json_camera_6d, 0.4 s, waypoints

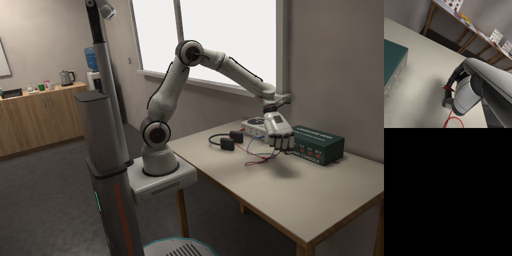R 419 115 1246, 11 92 38, 21 35 -91, 0, tips 22 52 154, 26 78 156, 9 64 89, -14 62 80, -31 60 72. Base. Camera 660, -10 -94 -34
{"arm": {"position": [0.419, 0.115, 1.246], "rotation": [0.972, -0.181, 0.151, 0.207, 0.350, -0.913], "gripper": 0.000, "thumb": [0.022, 0.052, 0.154], "index": [0.026, 0.078, 0.156], "middle": [0.009, 0.064, 0.089], "ring": [-0.014, 0.062, 0.080], "little": [-0.031, 0.060, 0.072]}, "base": [0.000, 0.000, 0.000]}

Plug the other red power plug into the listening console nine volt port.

{"arm": {"position": [0.451, 0.138, 1.244], "rotation": [0.892, -0.284, 0.351, 0.425, 0.269, -0.864], "gripper": 0.000, "thumb": [0.028, 0.077, 0.141], "index": [0.031, 0.054, 0.141], "middle": [0.009, 0.064, 0.088], "ring": [-0.014, 0.062, 0.079], "little": [-0.031, 0.060, 0.071]}, "base": [0.000, 0.000, 0.000]}
